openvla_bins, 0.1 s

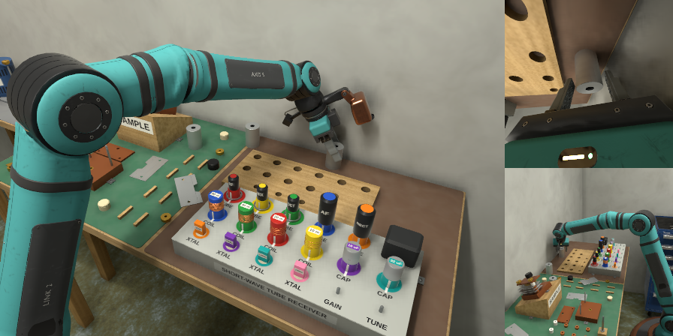R 229 -49 981, 51 74 45, 15 -59 79, 57. Camera 598, -1 -81 -59

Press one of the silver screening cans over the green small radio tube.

128 128 128 128 128 128 131
